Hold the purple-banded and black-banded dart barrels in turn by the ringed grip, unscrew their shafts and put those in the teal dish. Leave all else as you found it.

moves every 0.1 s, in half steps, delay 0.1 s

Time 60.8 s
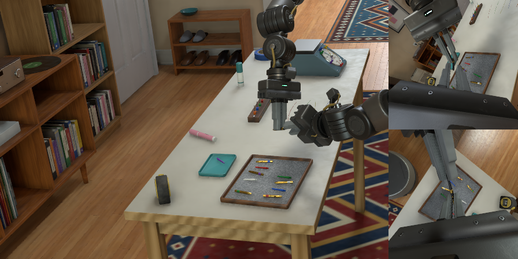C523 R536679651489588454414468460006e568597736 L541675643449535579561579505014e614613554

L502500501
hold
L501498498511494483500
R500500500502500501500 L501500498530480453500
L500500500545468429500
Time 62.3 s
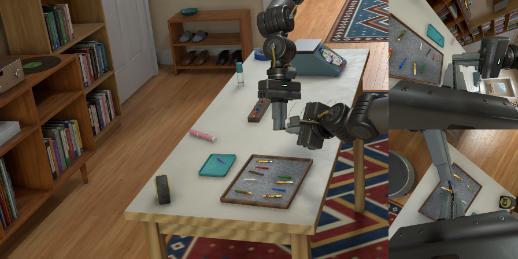C523 R536679651488588455414468459006e567597736 L541675643450535579518415549003e626633553

L498500499555460414500
L499500497555460414500
L499500497553460413500
L498500499553460413500
L498500499556460412500
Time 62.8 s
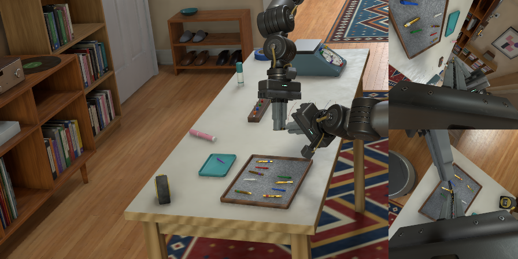C523 R536679651488588455414468459006e567597736 L541675643450535579431429488003e631640559

L498500499555460414500
L499500497553460413500
L499500497554460411500e512514526
Re497492501 L498502499556458412500e507508515
L500502500555460414500e503502503
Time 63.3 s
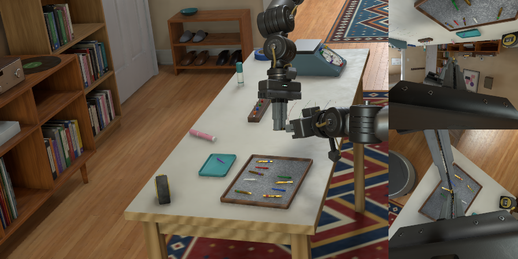C523 R536679651488589455414468459006e567596736 L541675643450535579420516442003e634644566

L501500498554460411500e500500500
L501500498554460411500e500502500
L501500498556460412500e501502498
L501498498555462414500e501502498
L501498496555462414500e503502499
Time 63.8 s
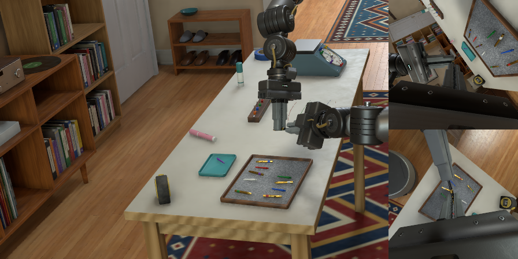C523 R536679651489588455415468459006e567596736 L541675643450535579488588454003e634644566

L501498496552462415500e503502499
L501498496550464420500e503502497
L501498496537472439500e501502496
L501498496517486472500
hold
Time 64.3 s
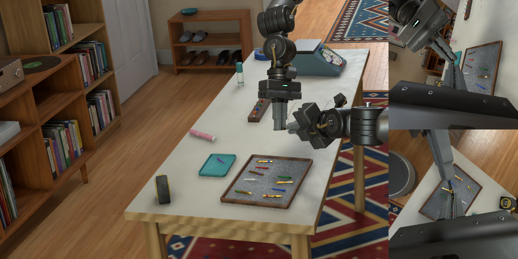C523 R536679651489588454415468459006e567596736 L541674643450535579550587493003e634645566

L501498498500500500500
hold
hold
L501500498499500502511
L500500500495502507500
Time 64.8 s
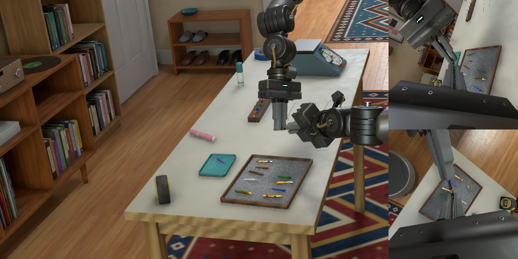C523 R536679651489588455415468459006e567596736 L541675643450535579550587493004e634645566

L500500500480514531500
L500498500463526559500
L500498500450534578500
L500498500445538586500
L500498500444540588500e481476465
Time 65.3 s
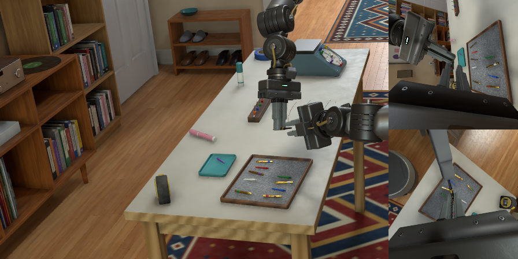C523 R536679651488589455414468459006e567596736 L541674643449535579486587452014e632642561

L500500500445538586500
L500500500444540588500
L500500500444540588500
L500500500444540588500e479468475
L502500501445538586500
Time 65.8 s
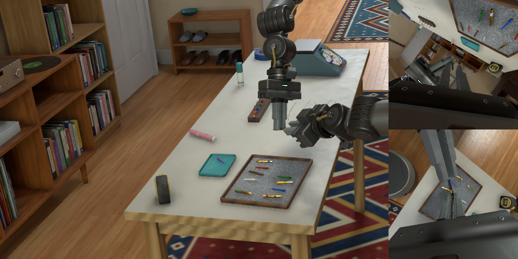C523 R536679651488589455414468459006e567596736 L541675643450535579419513442014e627635553

L501498498444538588500
L501500498444538588500
L500500500444540588500
L502498501445540586500e474458495
L500498500445538586500
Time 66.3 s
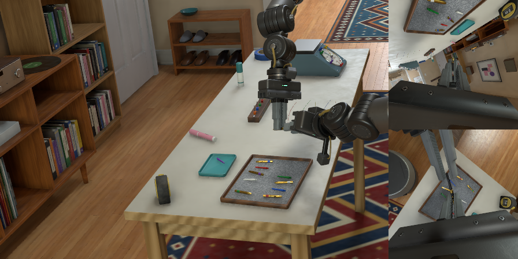C523 R536679651488589455414468459006e567596736 L541675643450535579427433483014e621625550

L500500500445538586500
L500500500444540588500
L500500500444540588500
L502500501444540588500
L500500500444538588500e491482507
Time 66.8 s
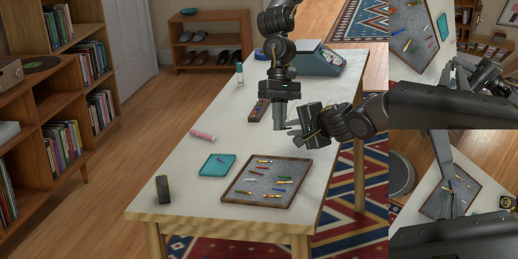C523 R536679651488589455414468459006e567596736 L541675643450536579513413547014e616616552

L500498500447538587500e497494503
L502500501445538586500e499500502
L500500500444540588500e499498502
L500500500444540588500e500500500
L500500500444540588500e500500500
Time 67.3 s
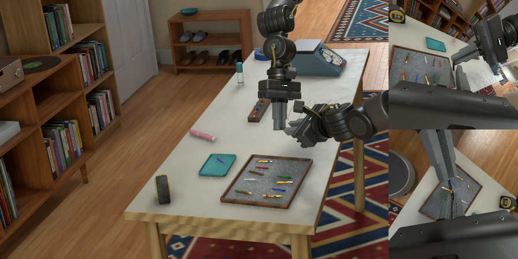C523 R536679651488589455414468459006e567596736 L541675643450535579576475560014e615615552

L500498500445538586500e501502498
L500498500444538588500e501502498
L501500498445538586500e500500500
L501500498448538583500
L500500500454534573486
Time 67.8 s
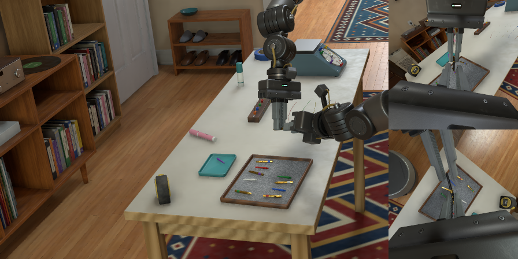C523 R536679651488589455414468459006e567596736 L541675643449535579575563520014e615614553

L499500502471520545500
L500500500491506512500
L502500501519488473500
L500500500538474442500
L500498500550464422500
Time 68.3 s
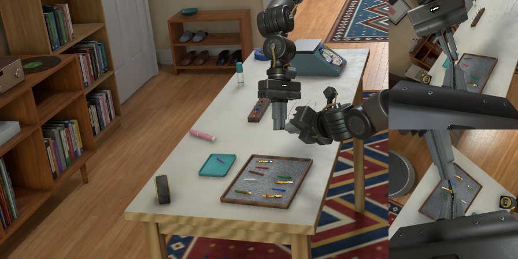C523 R536679651488589455414468459006e567596736 L541675643450535579580554526003e615615553

L500498500555462414500
L500498500555462414500
L500498500555460414500
L500498500555460414500
L500500500557460414500
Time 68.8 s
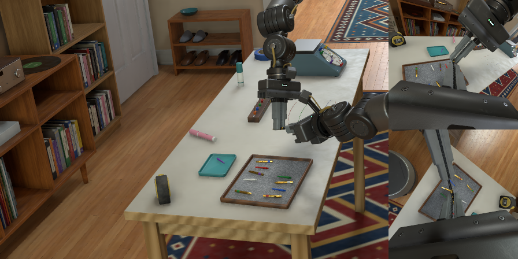C523 R536679651488588455414468460006e567596736 L541675643450536579570462561003e620624550

L498500499557460414500
L498500499555458414500
L498498499556458412500
L498500499555460414500
L498500499555460414500
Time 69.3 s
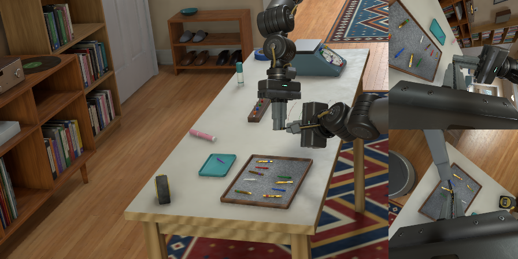C523 R536679651488588455414468460006e567596736 L541674643450535579491407536003e626634553

L499500497555460414500
L499500497555460414500
L498502499556460412500
L498502499554460411500
L498502499554460411500
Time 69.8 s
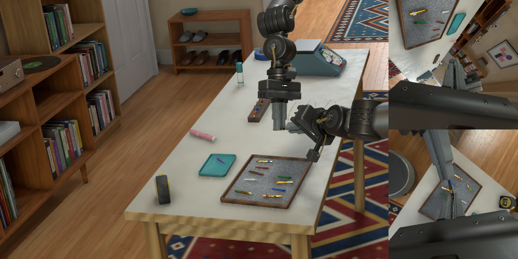C523 R536679651488589455414468459006e567596736 L541674643450535579425436481003e631641560

L498502499553460413500
L498502499555460414500
L500502500555460414500e510512521
L500502500553460413500e504506508
L499500497554460411500e500500500
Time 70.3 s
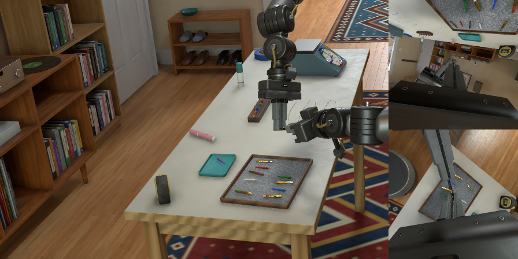C523 R536679651488589455414468459006e567596736 L541674643450535579429535439003e634644566

L499500497556460412500e500498500
L501500498556460412500e502500501
L503500499556460412500e501502498
L503500499556460412500e501502498
L501498496555462414500e502502501
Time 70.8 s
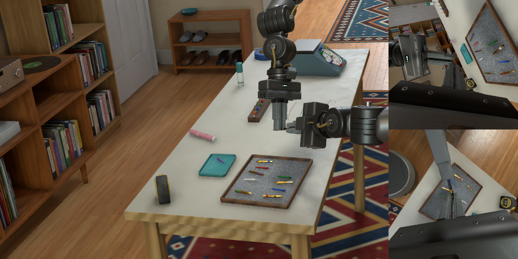C523 R536679651489588455415468459006e567596736 L541674643450535579506593463003e634644566

L501498496552464417500e503504499
L501498496545468429500e502502494
L501498496528480457500
L501498496510492484500
hold
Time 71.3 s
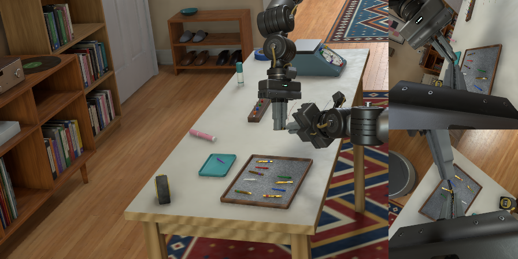C523 R536679651489588454415468459006e567596736 L542674642450535579550586493003e635645566

hold
L500500500499500502511
L498500499495502507500
L500500500480514531500
L500498500463526559500
L500498500451534576500e485484465
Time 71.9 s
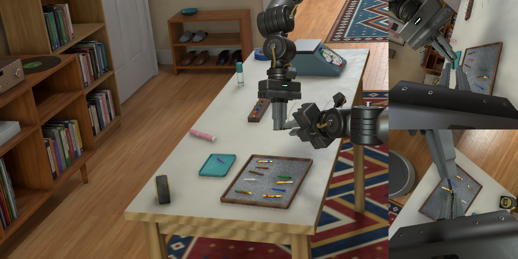C523 R536679651488589455414468459006e567596736 L541675643450535579535592482014e634644564

L500498500446538584500
L500500500444540588500
L500500500444538588500
L502500501444538588500
L503500499445540586500e478468473
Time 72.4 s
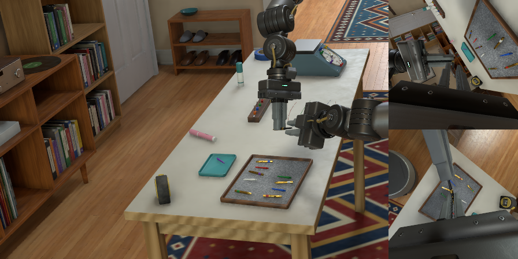C523 R536679651488589455414468459006e567596736 L541675643449535579453565440014e629638555

L500498500445540586500
L499500497445538586500
L500500500444538588500
L500498500444538588500
L502498501445540586500e476460491
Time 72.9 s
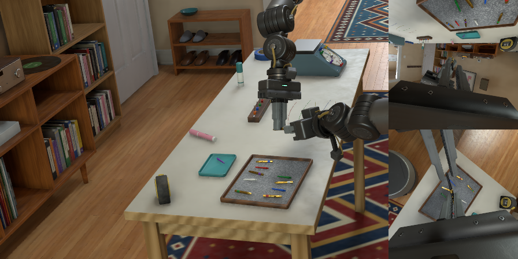C523 R536679651488589455414468459006e567596736 L541674643449535579414474456014e624629551

L500500500445540586500
L500500500445538586500
L500500500444538588500
L500498500444538588500e479462505
L500500500444540588500
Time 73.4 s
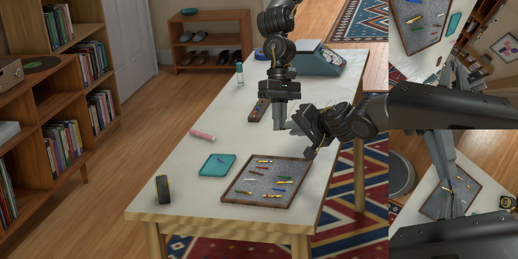C523 R536679651488589455414468459006e567596736 L541674643449535579469407521014e618619550

L502500501445540586500
L501500498444540588500e492484505
L500500500447538587500e500500500
L500500500445538586500e500502500
L500498500444538588500e500500500
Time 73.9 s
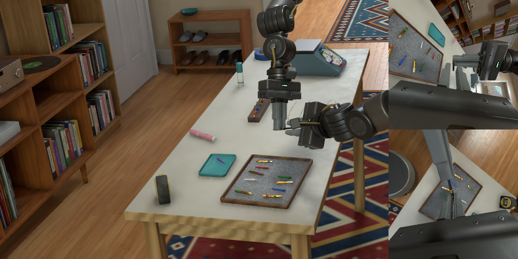C523 R536679651488589455414468459006e567596736 L541675643449535579545433559014e616615552

L500498500444540588500e500500500
L502502501444540588500e503504499
L500500500445540586500e500502500
L501500498445538586500e500498500
L500498500444538588500e500498500
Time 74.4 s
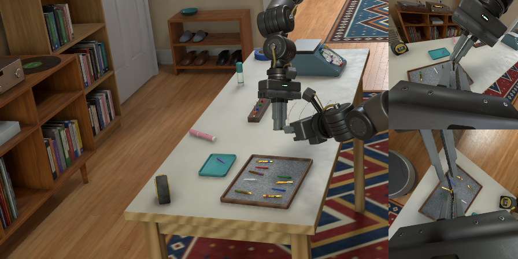C523 R536679651488589455414468459006e567596736 L541675643450535579586522545014e616615552

L502500501448538583500
L502500501455532571486
L500498500473520544500
L500500500491506512500
L500500500516488474500
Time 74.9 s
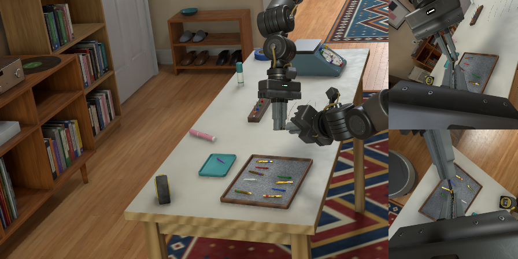C523 R536679651488589455414468459006e567596736 L541675643450535579563578505003e614612554

L500500500538474442500
L501500498550466422500
L500500500554462416500
L500500500556460412500
L500500500555460414500
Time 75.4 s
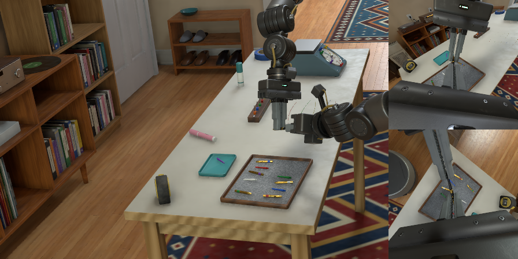C523 R536679651488589455414468459006e567596736 L541675643450535579586510550003e618620550

L498498499556460412500
L498498499556460412500
L498500499555460414500
L498500499555460414500
L498500499555460414500
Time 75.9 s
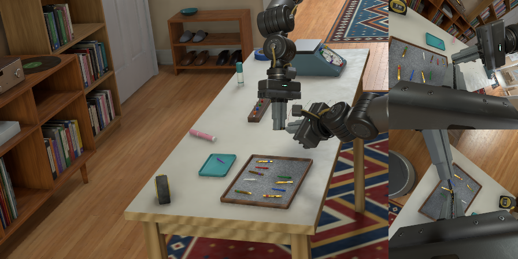C523 R536679651488588455414468459006e567596736 L541675643450535579535425556003e624630551

L498500499555458414500
L498500499555458414500
L498500499556460412500
L498500499556460412500
L498500499556460412500
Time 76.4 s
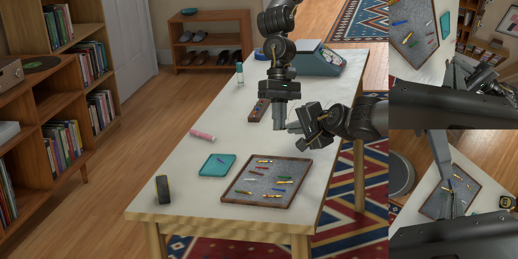C523 R536679651488588455414468459006e567596736 L541674643450535579457410512003e630638556

L498500499553460413500
L498500499553460413500
L498502499556460412500
L498502499556460412500
L500502500555460414500e510512525
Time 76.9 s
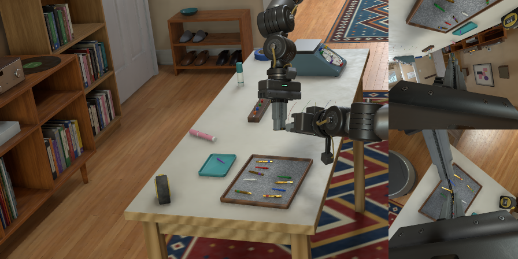C523 R536679651488589455414468459006e567596736 L541674643450535579414488451003e634644565

L500500500556460412500e505506508
L500500500556460412500e500500500
L498500499554460411500e499500502
L499500497554460411500e501500498
L501500498556460412500e501502498
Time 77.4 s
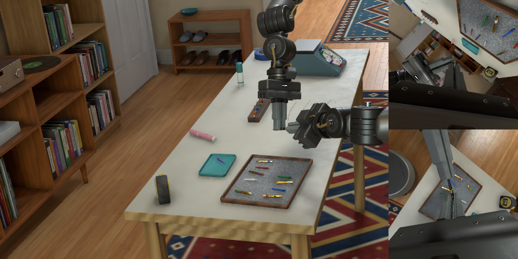C523 R536679651488589455414468459006e567596736 L541675643450535579462573443003e634645566

L501498498556460412500e503502499
L501498496555460414500e504504501
L501498496551462419500e504502499
L501498496546466427500e503502497
L501500496529480455500
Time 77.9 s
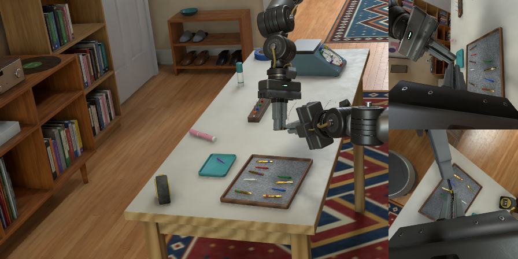C523 R536679651489588455415468459006e567596736 L542674642450535579537591483003e635645566

L501500498510492484500
hold
hold
L499500497499500502511
L498500499496502505500
